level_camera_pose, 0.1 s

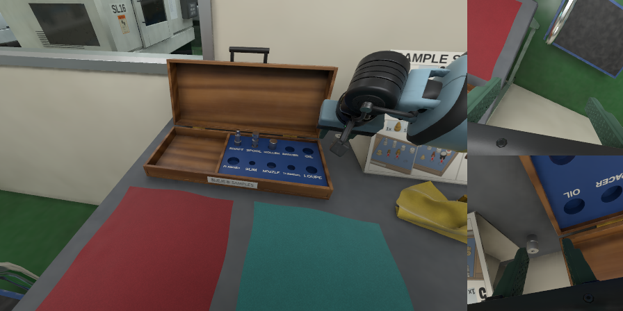R 255 280 413, 18 82 55, -95 1 31, 45. L -406 123 185, 0 100 0, -100 0 -9, 110. Base. Head -5 40. Camera 371, 0 64 77, 100 0 0
R564570353518582555405501531045 L398531296500600500400500491110 B500500500 E500500

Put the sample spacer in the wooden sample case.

R569575356522579558406501535045 E501500
